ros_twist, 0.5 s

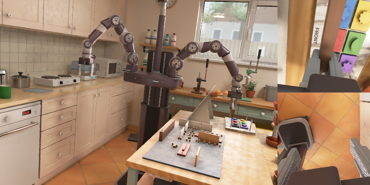R 323 -434 262, 0 0 -100, 0 -100 0, 94. L -17 625 137, 0 0 -100, -4 100 0, 17. Base. Camera 1843 592 486, -92 -35 -18, -37 92 10

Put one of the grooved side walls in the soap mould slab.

right_twist: {linear: {x: 0.000, y: 0.000, z: 0.000}, angular: {x: 0.00, y: 0.00, z: 0.00}}
right_gripper: {position: 0.094}
left_twist: {linear: {x: 0.001, y: -0.002, z: -0.081}, angular: {x: 0.00, y: 0.00, z: 0.00}}
left_gripper: {position: 0.000}
cmd_vel: {linear: {x: 0.000, y: 0.000}, angular: {z: 0.000}}
